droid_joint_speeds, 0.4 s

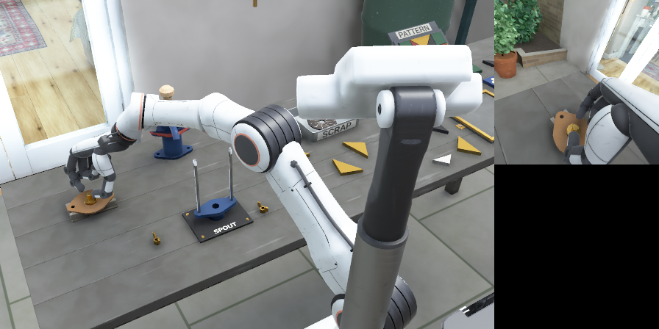R joints -16 43 70 28 47 -46, 754 347 48, -18 30 -94, 85 52 0, 17, tips 24 38 155, 24 90 157, 9 62 94, -14 59 83, -31 58 75. Torso joints 405. Base. Camera -330 465 944, 69 -37 -62, -48 -88 0

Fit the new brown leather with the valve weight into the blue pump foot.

[0.08, 0.06, -0.05, 0.19, 0.16, -0.16, 0.63, 0.001, -0.046, 0.046, -0.005, 0.046, 0.050, -0.001, -0.003, 0.021, 0.001, -0.003, 0.019, 0.003, -0.003, 0.014, 0.000, 0.000, 0.000, 0.000]
